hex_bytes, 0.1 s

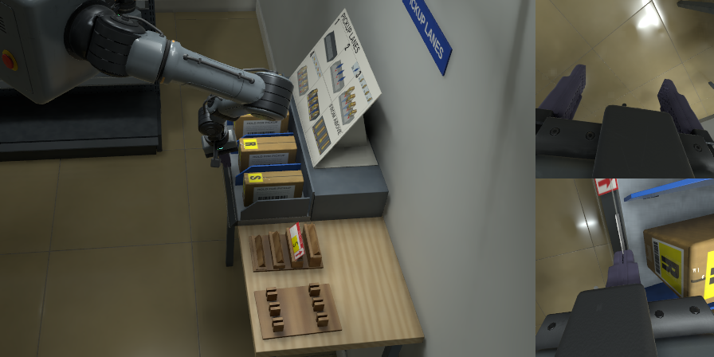R -33 1337 1393, 21 95 24, 96 -25 13, 0. L -381 1243 1850, 0 100 0, 78 0 -62, 94. Base. Camera 1397, 5 71 70, 100 -7 0

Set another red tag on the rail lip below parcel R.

8017F5815800800800FFF800800800800800800000800800800
